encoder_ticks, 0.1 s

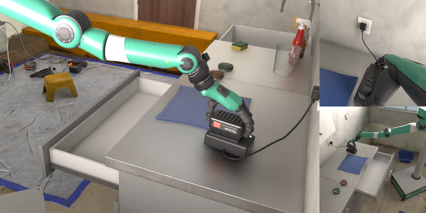R joints 34 63 25 0 -48 26, 848 -467 234, 22 17 -96, 59 -81 0, 119, tips 22 -6 153, 32 137 149, 6 131 154. Camera 244 -1269 815, 36 80 -48, 92 -38 5
2430,2763,2327,2047,1504,2342,119,22,-6,153,32,137,149,6,131,154

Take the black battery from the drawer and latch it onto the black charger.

2429,2781,2271,2029,1525,2379,105,23,20,155,29,109,157,5,114,156
